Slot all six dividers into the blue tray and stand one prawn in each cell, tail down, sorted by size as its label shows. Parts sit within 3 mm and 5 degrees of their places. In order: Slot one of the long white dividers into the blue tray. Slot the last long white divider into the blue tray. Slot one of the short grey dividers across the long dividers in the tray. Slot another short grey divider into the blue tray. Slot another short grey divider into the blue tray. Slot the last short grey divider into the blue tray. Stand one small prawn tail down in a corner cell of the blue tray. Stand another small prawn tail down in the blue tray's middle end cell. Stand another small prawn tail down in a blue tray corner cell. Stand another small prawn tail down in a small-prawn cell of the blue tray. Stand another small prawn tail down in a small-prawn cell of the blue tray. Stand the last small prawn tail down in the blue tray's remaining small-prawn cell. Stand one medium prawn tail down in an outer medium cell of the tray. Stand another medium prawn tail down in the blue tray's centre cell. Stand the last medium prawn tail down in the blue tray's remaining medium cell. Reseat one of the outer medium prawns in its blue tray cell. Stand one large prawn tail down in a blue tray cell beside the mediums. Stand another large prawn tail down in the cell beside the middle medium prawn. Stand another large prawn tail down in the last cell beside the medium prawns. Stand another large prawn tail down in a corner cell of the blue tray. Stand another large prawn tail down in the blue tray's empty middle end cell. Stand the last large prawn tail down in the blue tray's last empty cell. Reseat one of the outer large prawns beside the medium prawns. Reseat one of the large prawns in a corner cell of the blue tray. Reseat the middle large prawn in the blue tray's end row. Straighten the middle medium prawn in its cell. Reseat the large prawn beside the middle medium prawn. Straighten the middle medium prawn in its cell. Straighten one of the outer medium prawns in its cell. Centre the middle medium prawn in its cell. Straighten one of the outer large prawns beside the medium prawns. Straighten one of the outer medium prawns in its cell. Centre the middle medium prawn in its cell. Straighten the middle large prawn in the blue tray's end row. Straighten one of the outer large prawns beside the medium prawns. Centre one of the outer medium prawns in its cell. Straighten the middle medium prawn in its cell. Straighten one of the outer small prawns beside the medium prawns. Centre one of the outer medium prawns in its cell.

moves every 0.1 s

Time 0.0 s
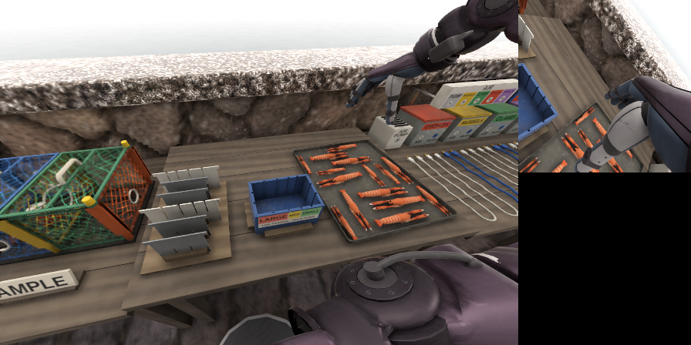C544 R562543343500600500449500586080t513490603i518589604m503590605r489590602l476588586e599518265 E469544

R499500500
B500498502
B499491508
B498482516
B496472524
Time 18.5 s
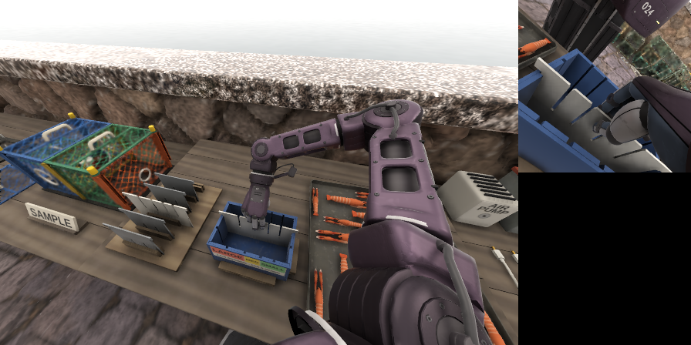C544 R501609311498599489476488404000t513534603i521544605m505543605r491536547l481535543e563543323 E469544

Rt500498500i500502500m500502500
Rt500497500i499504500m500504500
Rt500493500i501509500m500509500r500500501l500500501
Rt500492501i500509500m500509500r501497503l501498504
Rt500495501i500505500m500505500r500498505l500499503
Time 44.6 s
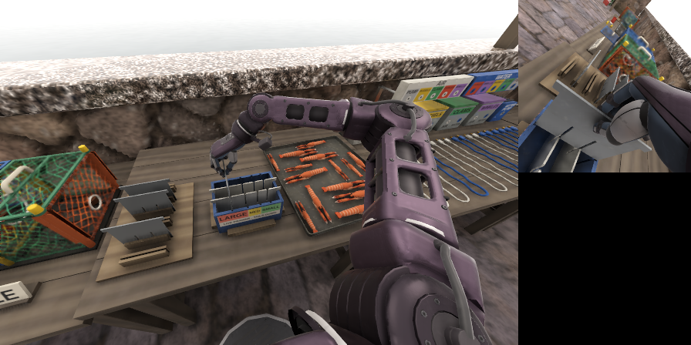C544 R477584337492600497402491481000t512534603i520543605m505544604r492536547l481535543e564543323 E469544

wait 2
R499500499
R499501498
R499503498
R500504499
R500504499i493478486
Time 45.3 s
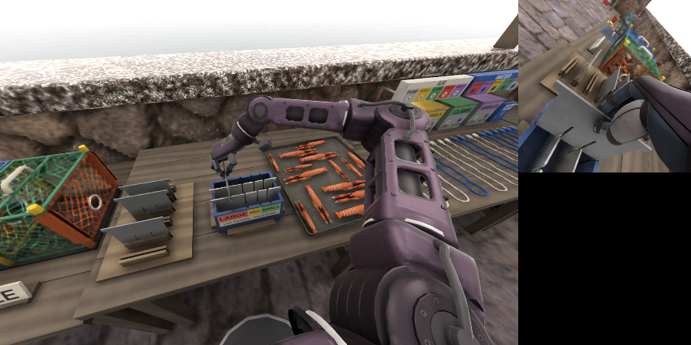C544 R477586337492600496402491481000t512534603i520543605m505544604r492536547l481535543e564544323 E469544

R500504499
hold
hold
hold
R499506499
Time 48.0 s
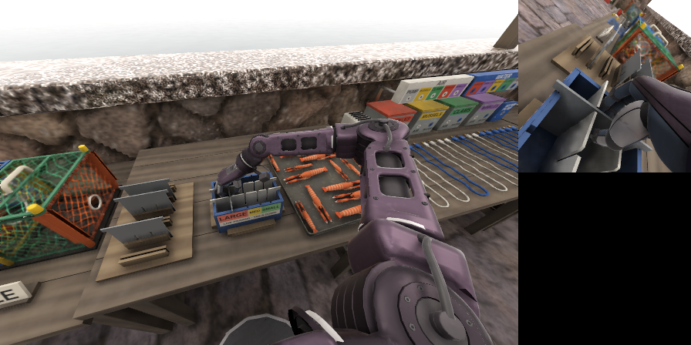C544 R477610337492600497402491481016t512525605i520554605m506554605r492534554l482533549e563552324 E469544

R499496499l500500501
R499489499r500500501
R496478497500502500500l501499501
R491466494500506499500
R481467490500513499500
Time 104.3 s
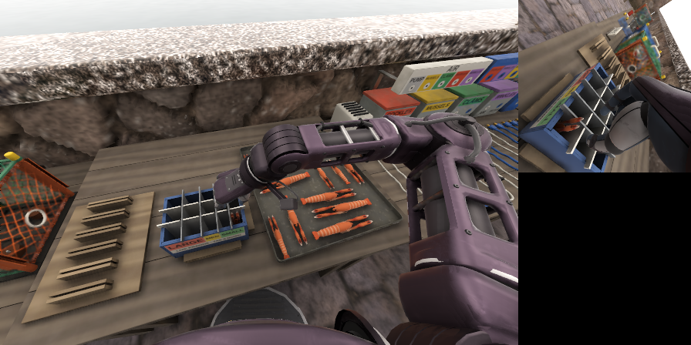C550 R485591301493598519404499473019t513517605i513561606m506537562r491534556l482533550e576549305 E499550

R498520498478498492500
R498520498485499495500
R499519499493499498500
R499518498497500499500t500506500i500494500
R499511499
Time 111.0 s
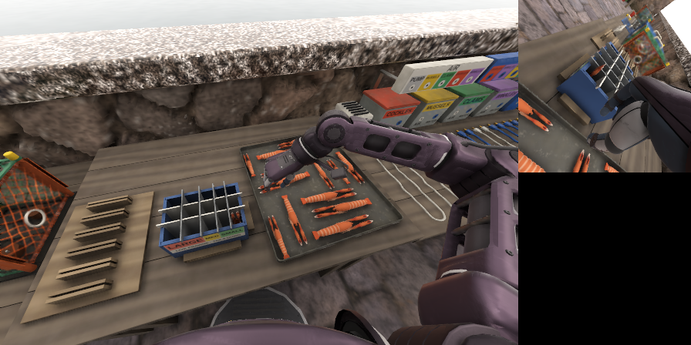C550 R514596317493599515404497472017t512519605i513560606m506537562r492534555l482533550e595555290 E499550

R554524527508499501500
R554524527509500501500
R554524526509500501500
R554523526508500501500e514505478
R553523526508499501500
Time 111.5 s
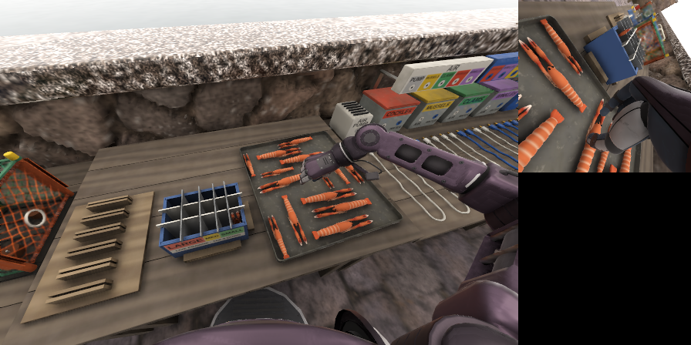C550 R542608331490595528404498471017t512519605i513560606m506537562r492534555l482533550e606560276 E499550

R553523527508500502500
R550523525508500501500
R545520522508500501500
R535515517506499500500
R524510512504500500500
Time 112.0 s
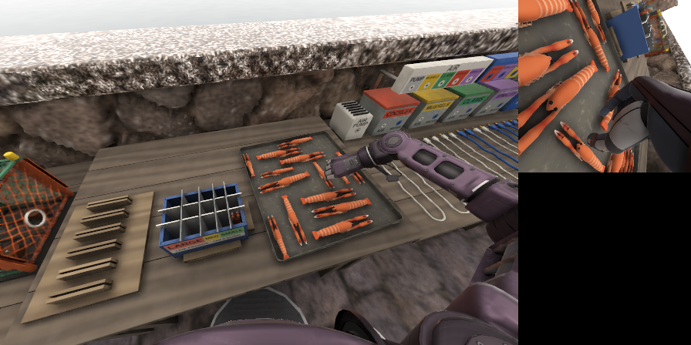C550 R564617343487591539405499470017t512519605i513560606m506537562r492534555l482533550e607564272 E499550

R512505506503500500500
hold
hold
hold
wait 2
R498499500
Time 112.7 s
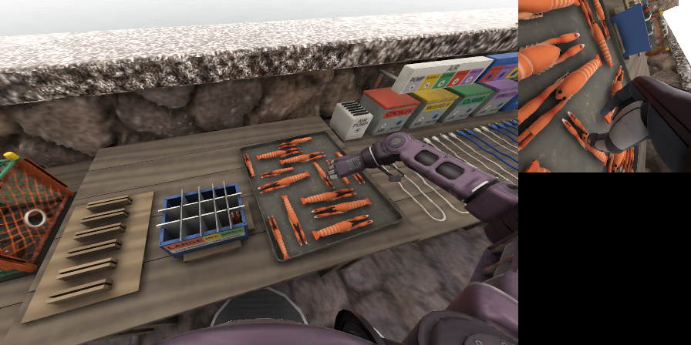C550 R566618344487591540405500470017t512519605i513560606m506537562r492534555l482533550e607565272 E499550

hold
hold
hold
R501505498
R502512497500499500500
R502520496
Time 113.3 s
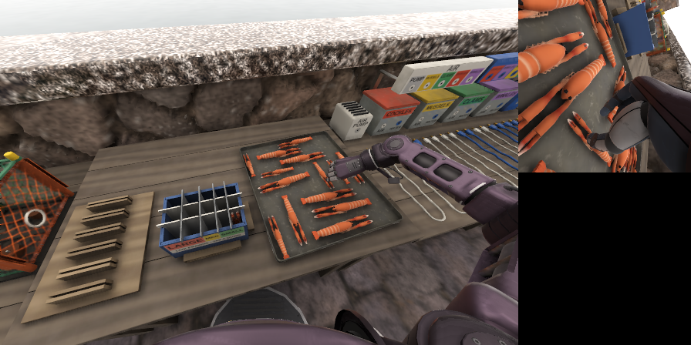C550 R566621343487591540405499469017t512519605i513560606m506537562r492534555l482533550e607566272 E499550

R501522497500498499500e498505501
R501521497
R500515499
R499509499
hold
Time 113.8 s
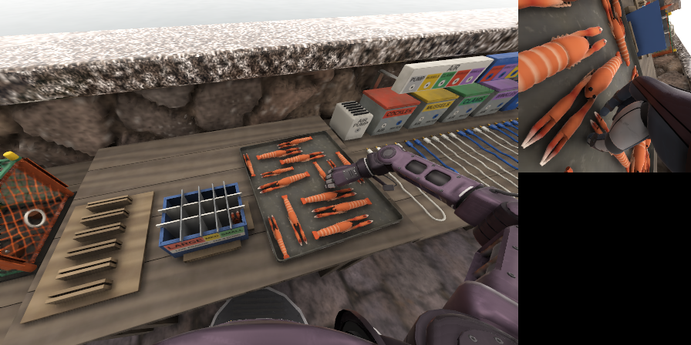C550 R567629342487591540405500468016t512519605i513560606m506537562r492534555l482533550e606568273 E499550

hold
Rt500505500i500493500
hold
Rt500505500i501492499
Rt500505500i501491499
Rt500503499i501494498l500500499
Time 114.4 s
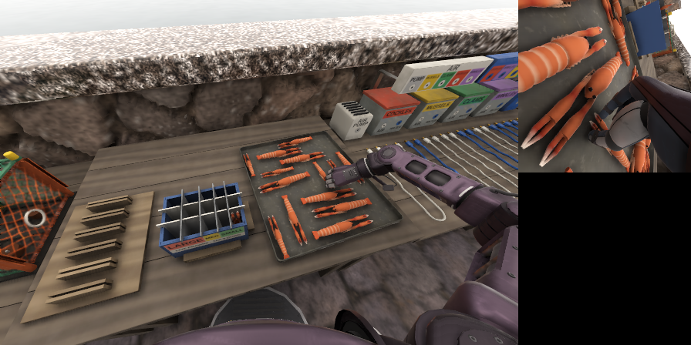C550 R567629342487591540405500468010t512523605i513554606m506537562r492534555l482533550e606568273 E499550

Rm499500498r500500499
Ri501496499r500500498l500500498
Rm500500498r500500498
hold
hold
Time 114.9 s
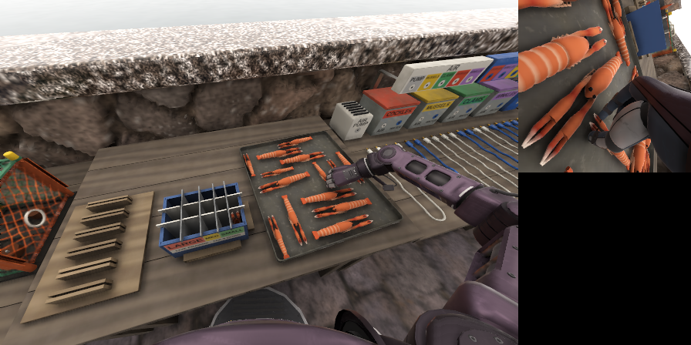C550 R567629342487591540405500468010t512522605i513553606m505537560r492534553l482533548e606568273 E499550

R499492500
R499483501
R498469503
R497460504
R496451508
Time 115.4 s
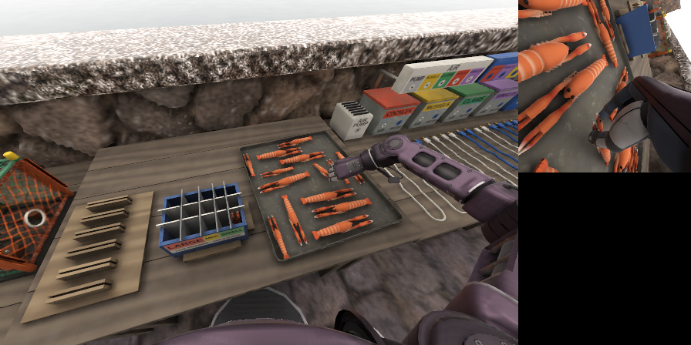C550 R566619344487591540405500468010t512522605i513553606m506537560r492534553l482533548e607565273 E499550

R495447512t502504499m500500499r500500499l500500499e498482508
R493442514e495481513
R490441512e494479514
R476448499498501500500
R460458485497501500500
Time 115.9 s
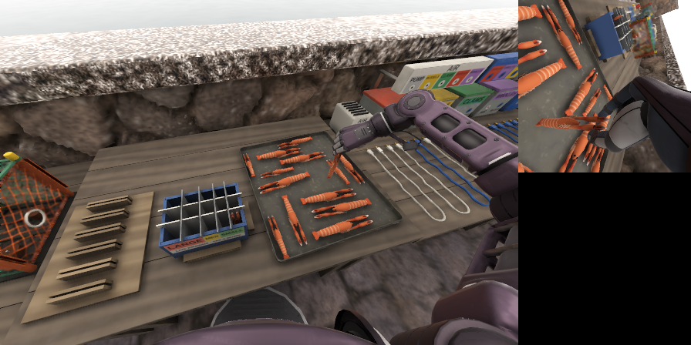C550 R562592348487591539405500468010t514522604i513553606m506537559r492534552l482533547e605556277 E499550

R447468475496501499500
R442474472496501499500
R440478471496501499500
R440479471496501499500e490486513
R440478471495501499500
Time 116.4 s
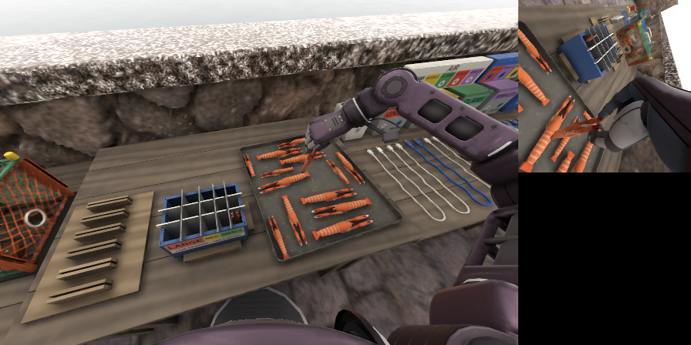C550 R534579335490594534404501470010t514522604i513553606m506537559r492534552l482533547e602550282 E499550

R441478471495501499500
R440479471495501500500
R439482471496502500500e472482526
R438487470496502499500t499503500e467479527
R438492470496501499500e462479527
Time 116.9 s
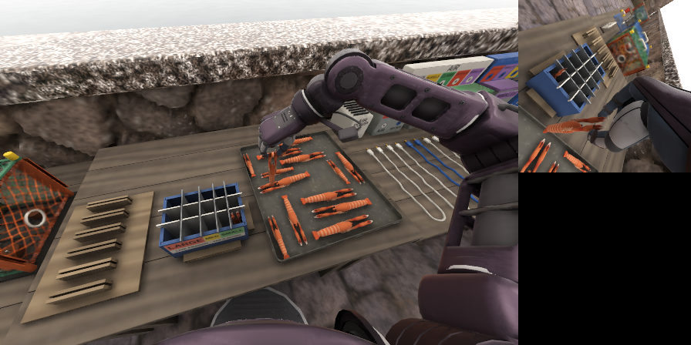C550 R505570321493596527404501473010t514522604i513553606m506537559r492534552l482533547e589541294 E499550

R442496471496501499500e460483525
R448498474496501500500e460485521
R461499481497501500500
R474500487
R488500494
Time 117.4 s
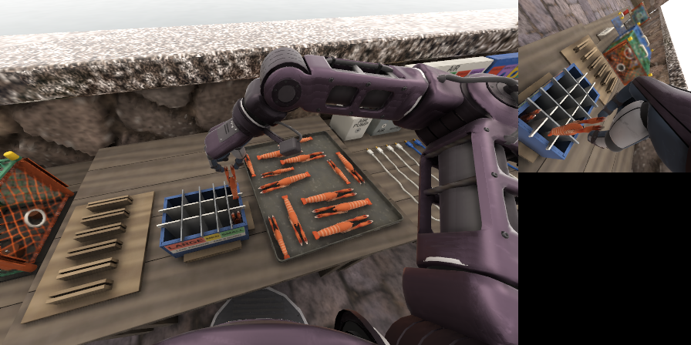C550 R483569310495597522403500474010t513522605i513553606m506537559r492534552l482533547e573534304 E499550

hold
hold
hold
hold
R499504499502500501500
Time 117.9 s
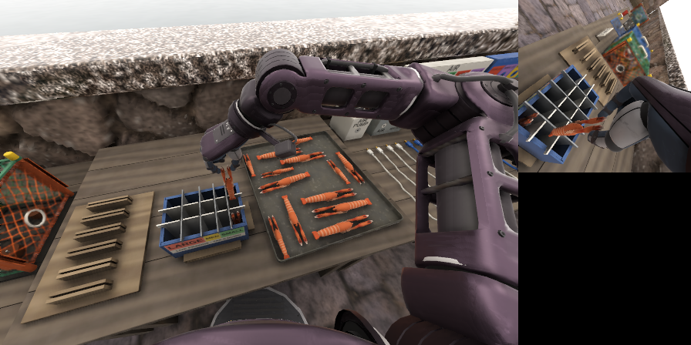C550 R482569310494597522403500474010t513522605i513553606m506537559r492534552l482533547e572534304 E499550

R500509500503500503500
R500512500
R500511500501500501500
R499507499
hold
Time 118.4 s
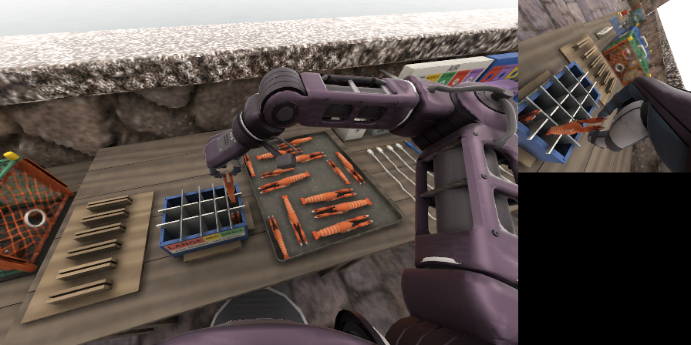C550 R482573310492597524403498474010t513522605i513553606m506537559r492534552l482533547e574537304 E499550

hold
R499500499
hold
R499503499
R499509499
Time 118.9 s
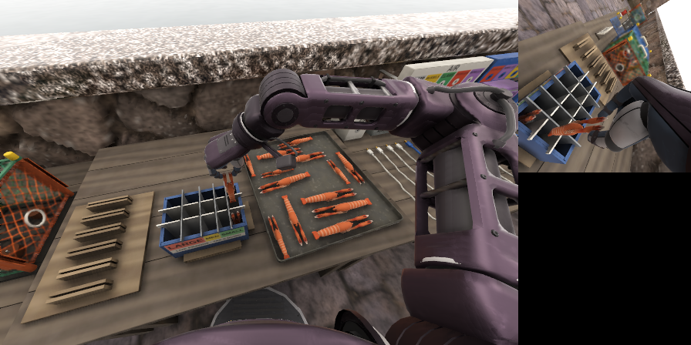C550 R482574310492597525403498474010t513522605i513553606m506537559r492534552l482533547e574537304 E499550

R499518499
R499529499
R499536500
R499539500499500500500e501520502
R499538499
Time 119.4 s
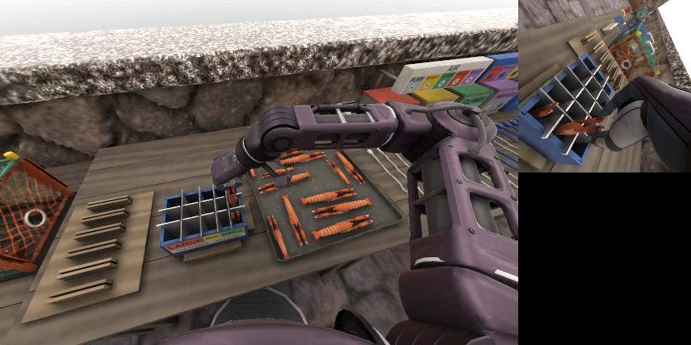C550 R482588310491597524403498474010t513522605i513553606m506537559r492534552l482533547e574545305 E499550

R499535499
R499528499500500499500
R499518499
R499509499
hold
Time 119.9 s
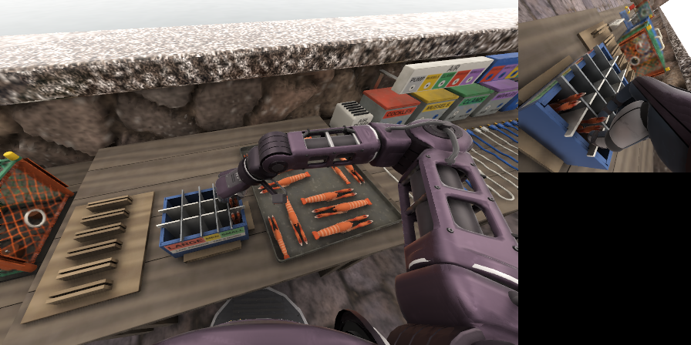C550 R482600310492597523403498474010t513522605i513553606m506537559r492534552l482533547e574552306 E499550

hold
hold
R499500499t500502499i500498499
Rt501500500i500499500
Rt500498500i500502500
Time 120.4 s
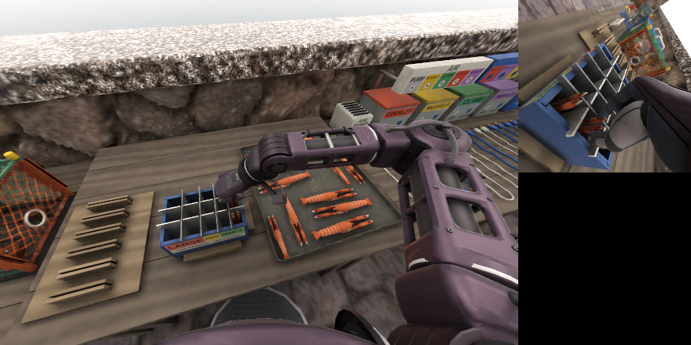C550 R482600310492597524403499474011t513521605i513553606m506537559r492534552l482533547e574553306 E499550

Rt500496500i500504500
Rt500493500i500510500m500500501r500500501l500500501
Rt500496500i500507500m500500502r500500502
Rt499500500l500500501
Rt500502500m500500502r500500502l500500501
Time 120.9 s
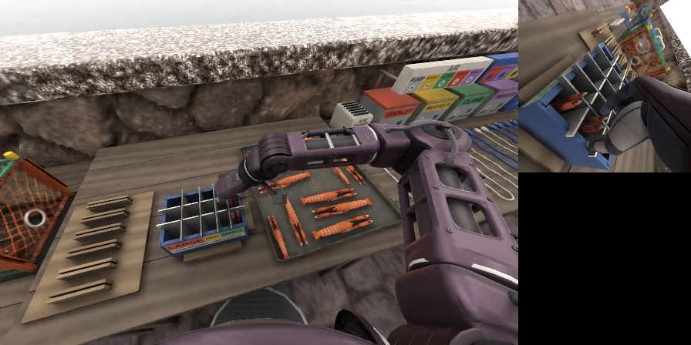C550 R482600310492597523403499474020t513516605i513561606m506537561r492534554l482533548e574553306 E499550

R499496499l500500501
R499489499
R499481501l501500501
R498473502
R498471504
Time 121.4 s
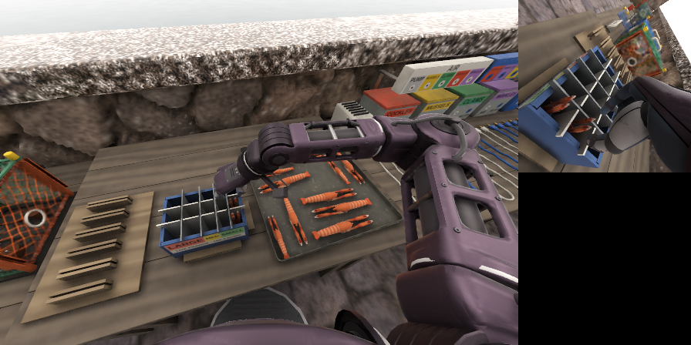C550 R482594310492597524403498474019t513518605i513562606m506537562r492534555l482533550e574549306 E499550

R497476505
R497485505
R498493503
hold
hold
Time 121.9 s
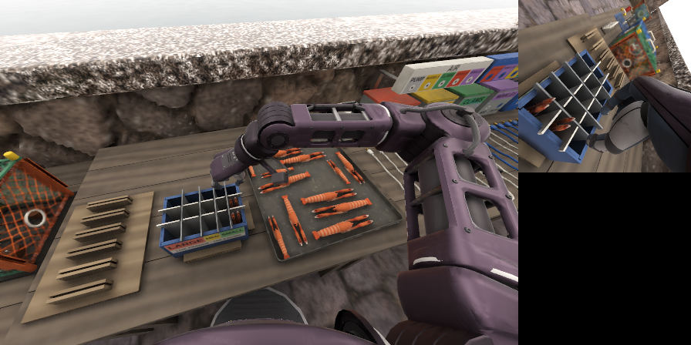C550 R482587312492597523403499474019t513518605i513562606m506537562r492534555l482533550e573545306 E499550

hold
R503501502499505501500t500502500i500498500
R509502506499510501500e512496494
R519505512498519501500e519497490
R527507517498527500500
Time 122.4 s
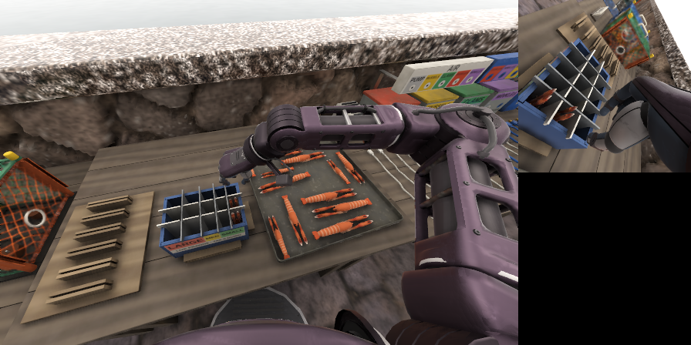C550 R487588316495597523400497492016t513519605i513560606m506537562r492534555l482533550e577544304 E499550

R533509521497533501500
R535510522497535501500
R536511524497536501500
R535512524498537501500
R535512524498537501500
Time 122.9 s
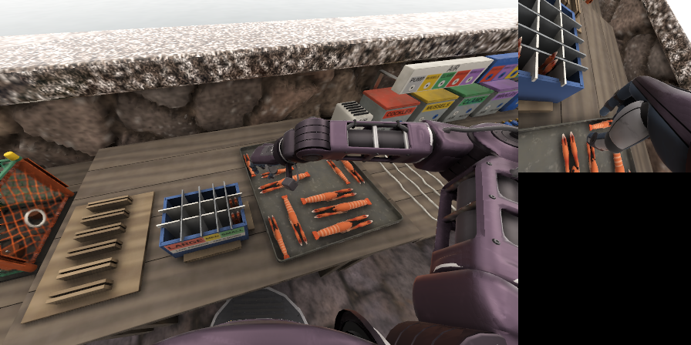C550 R505594328505598517414496551016t513519605i513560606m506537562r492534555l482533550e588548296 E499550

R535512523497536501500
R536512524497536501500
R537513524497536500500e507506494
R536513524497536500500e505504497
R536513524498536501500e502500498
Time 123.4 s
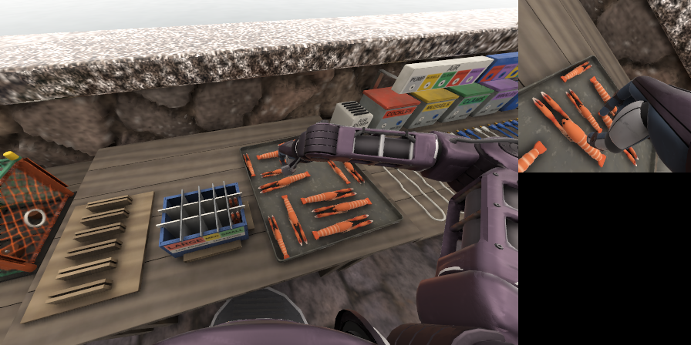C550 R524600339511599506460499591016t513519605i513560606m506537562r492534555l482533550e593552293 E499550

R536513524499536502500
R536512524501536502500
R536513523501536502500
R537513523501537502500
R537513524501537502500
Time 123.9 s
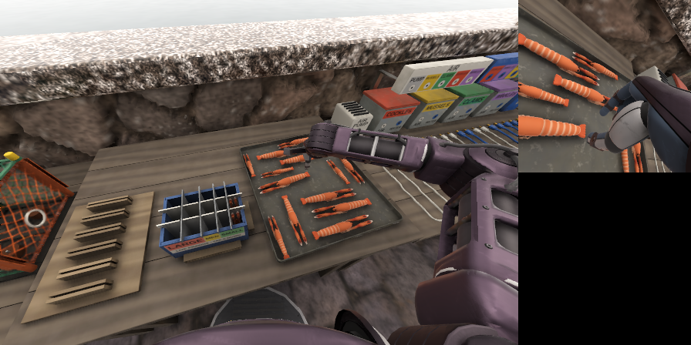C550 R543607351508600500521498598016t513519605i513560606m506537562r492534555l482533550e593555293 E499550

R536512524502536502500
R536512524502536502500
R537512523502536502500
R537512523502536503500
R536511522502535503500
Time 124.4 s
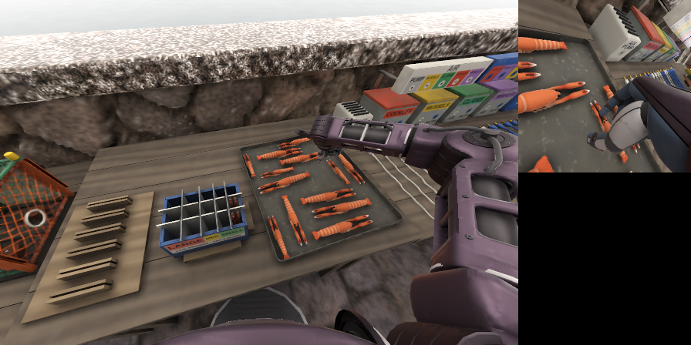C550 R561614363503600499574499567016t513519605i513560606m506537562r492534555l482533550e587551298 E499550

R533510521502533502500
R530509519501530501500
R523508514501523501500
R517505510501517501500
R509502505501509500500
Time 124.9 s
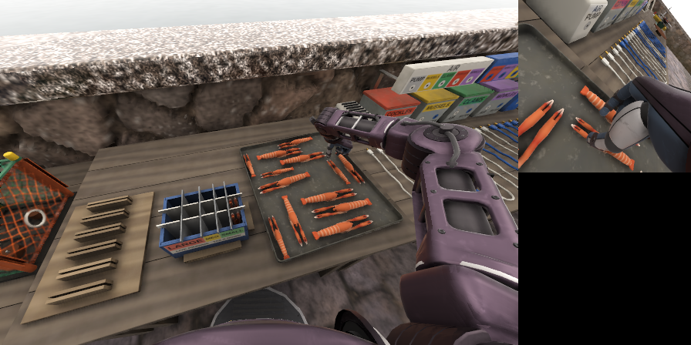C550 R574618371500600500595501531016t513519605i513560606m506537562r492534555l482533550e578553303 E499550

R503500501
hold
R499499499500500500500
R499499499
hold
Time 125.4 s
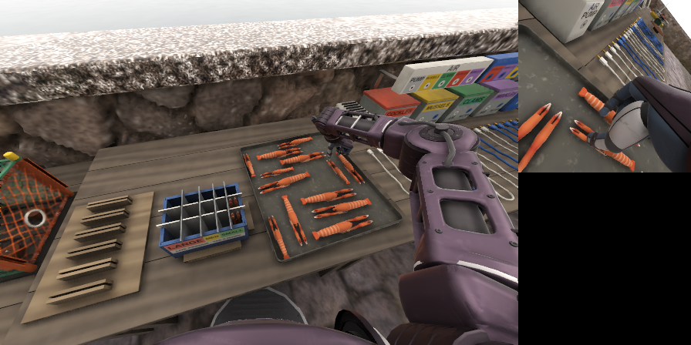C550 R574618371500600499596500530016t513519605i513560606m506537562r492534555l482533550e577553304 E499550

R499503500e497496502
R499509501501498500500e495497504
R498516502e493503504
R498521502500498500500e493511503
R499522501e492513504
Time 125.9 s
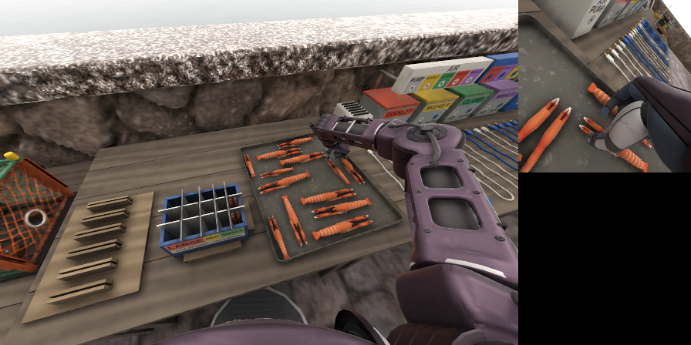C550 R574625372500600500595500532016t513519605i513560606m506537562r492534555l482533550e574554305 E499550

R499518500500499500500
R499512499
hold
hold
hold
Rt500506500i500493500
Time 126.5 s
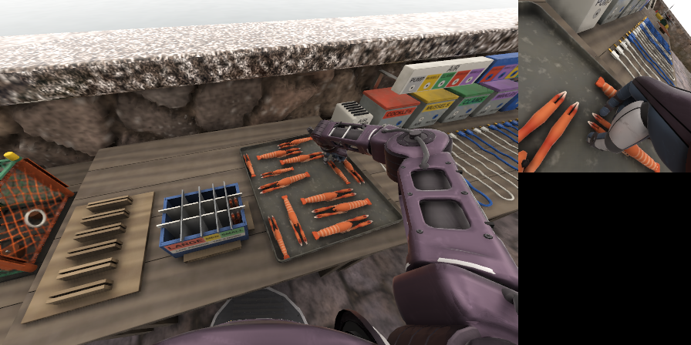C550 R574629372500600500595500532016t513520605i513560606m506537562r492534555l482533550e573557306 E499550

hold
Rt500506499i500492499
Ri500493499
Rt500504499r500500499
Rm500500498r500500498l500500499
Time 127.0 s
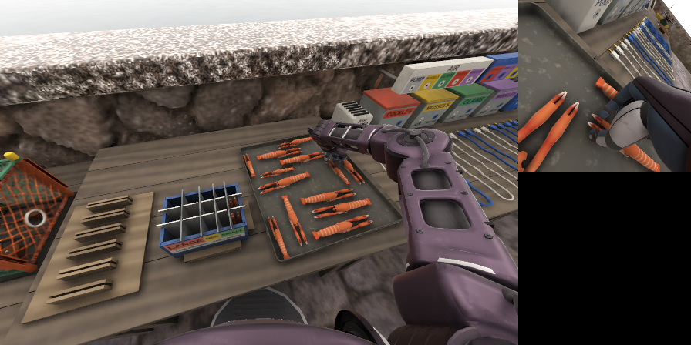C550 R574629372500600500595500532009t513524605i512554606m506537562r492534555l482533549e573557306 E499550

Rl500500498
Rt500504499m500500498
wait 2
R499492498
R499483497
R501468496
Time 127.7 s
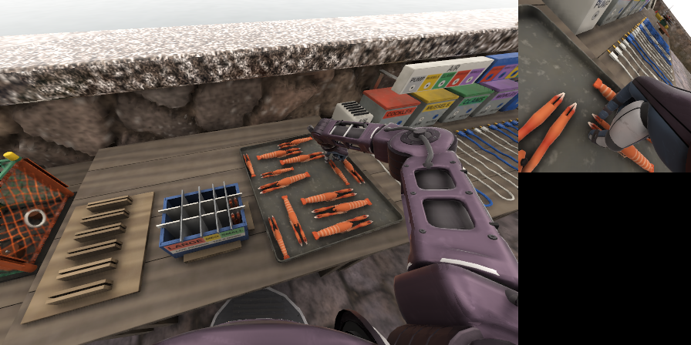C550 R574627372500600500595500533009t513523605i512554606m506537560r492534553l482533548e574555305 E499550

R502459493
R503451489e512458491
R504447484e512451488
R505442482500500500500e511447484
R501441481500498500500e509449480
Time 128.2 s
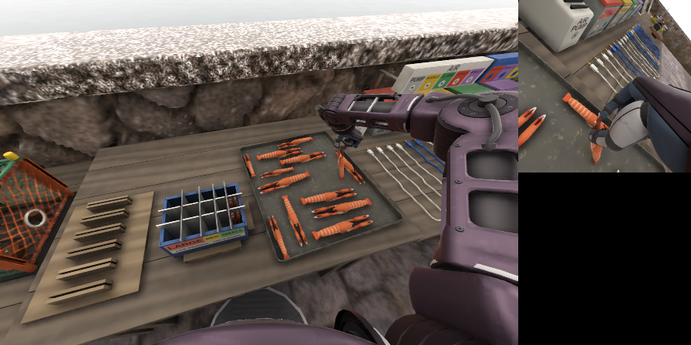C550 R576603367500600500594500533009t513523605i513554606m506537560r492534553l482533548e581536300 E499550

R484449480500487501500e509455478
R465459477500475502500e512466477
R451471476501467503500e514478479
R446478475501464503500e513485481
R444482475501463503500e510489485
